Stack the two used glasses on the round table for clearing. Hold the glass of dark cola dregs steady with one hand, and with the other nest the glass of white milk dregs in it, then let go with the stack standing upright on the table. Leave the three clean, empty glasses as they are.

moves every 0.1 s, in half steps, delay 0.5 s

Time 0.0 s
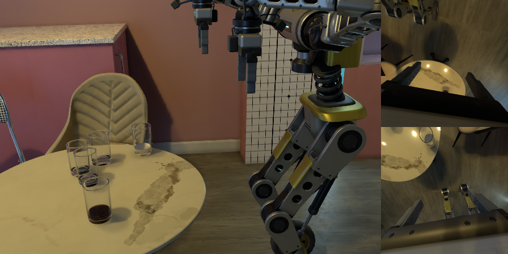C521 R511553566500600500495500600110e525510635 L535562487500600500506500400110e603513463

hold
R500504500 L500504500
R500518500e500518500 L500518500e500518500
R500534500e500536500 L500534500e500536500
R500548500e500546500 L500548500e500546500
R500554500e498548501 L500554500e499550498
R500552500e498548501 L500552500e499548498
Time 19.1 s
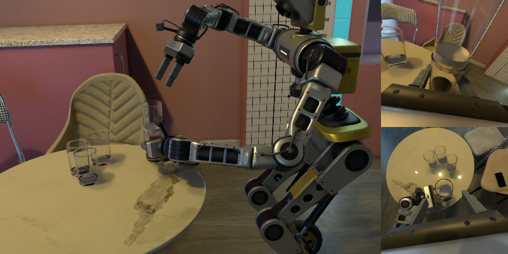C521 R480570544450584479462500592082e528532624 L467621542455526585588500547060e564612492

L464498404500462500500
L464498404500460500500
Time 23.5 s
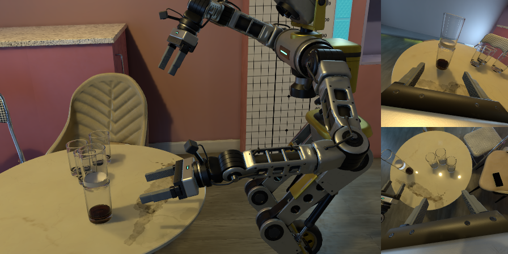C521 R481565545450584479462500592082e529529625 L471616458403526501501500600093e595598468

hold
hold
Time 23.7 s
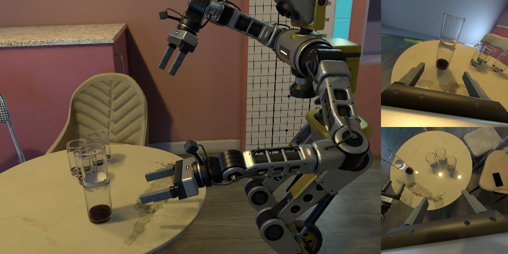C521 R481565545450584479462500592082e529529625 L471616458403526501501500600093e595598468

hold
hold
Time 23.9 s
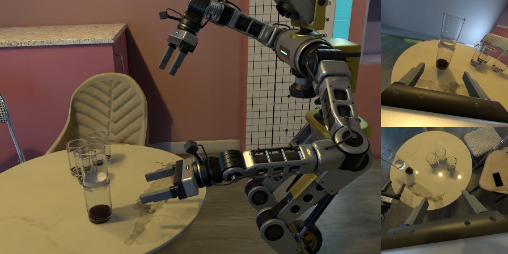C521 R481565545450584479462500592082e529529625 L471616458403526501501500600093e595598468

hold
hold
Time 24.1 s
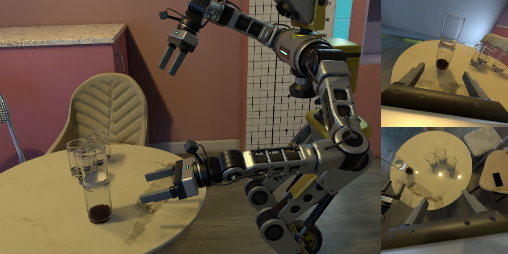C521 R481565545450584479462500592082e529529625 L471616458403526501501500600093e595598468

hold
hold
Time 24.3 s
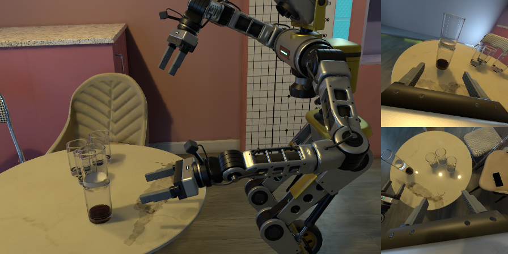C521 R481565545450584479462500592082e529529625 L471616458403526501501500600093e595598468

hold
hold
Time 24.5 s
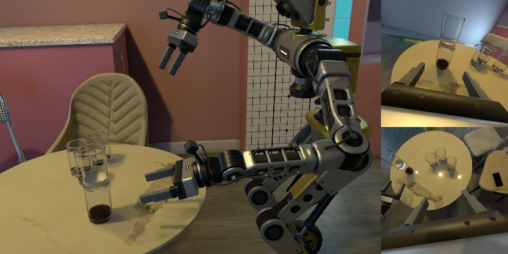C521 R481565545450584479462500592082e529529625 L471616458403526501501500600093e595598469

hold
hold
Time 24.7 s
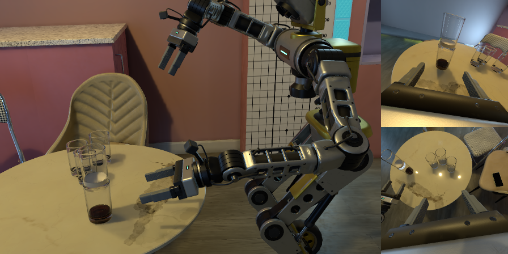C521 R481565545450584479462500592082e529529625 L471616458403526501501500600093e595598469

done
